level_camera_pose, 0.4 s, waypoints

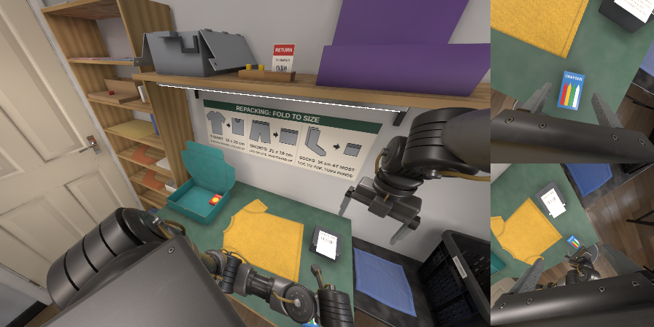R 320 376 266, 0 100 0, 70 0 -72, 110. L 229 704 196, 7 94 34, 98 0 -20, 76. Base. Head 46 34. Camera 796, 0 56 83, 100 0 0
R580594317500600500570500428110 L557676299507594534598500480076 B500500500 E500500

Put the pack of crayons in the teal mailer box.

L558695299503599514598500480076
